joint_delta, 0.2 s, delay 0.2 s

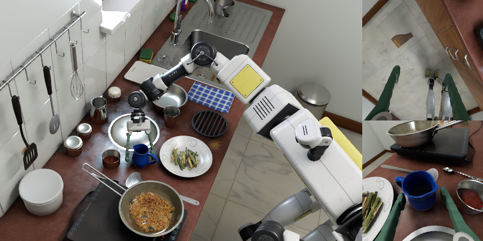R joints -17 123 9 84 14 56 -104, 626 -440 877, 18 77 -62, 97 -23 0, 98. L joints 169 31 -120 96 -84 38 146, 578 291 1032, -5 0 -100, 0 -100 0, 124. Torso joints 292. Camera 1079 616 2298, -36 -61 -71, -91 40 12

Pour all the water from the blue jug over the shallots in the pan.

R500501500502500496500460
